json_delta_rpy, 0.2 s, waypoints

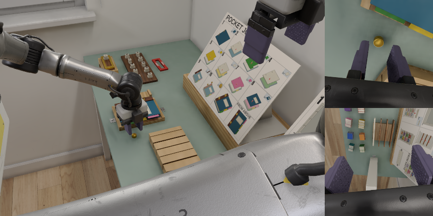R 544 33 543, -2 13 -99, 95 30 2, 94. L 369 445 47, 0 0 -100, 97 25 0, 32. Base. Camera 232 -346 768, 23 75 -62, 96 -30 0

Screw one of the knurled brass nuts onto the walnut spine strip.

{"right": {"position": {"x": -0.2, "y": -0.4, "z": 0.7}}, "left": {"position": {"x": 0.0, "y": 0.0, "z": -24.0}, "rotation": {"roll": 0.0, "pitch": 0.0, "yaw": -0.2}}, "base": {"forward": 0.0, "left": -0.4, "turn_left": 0.0}}
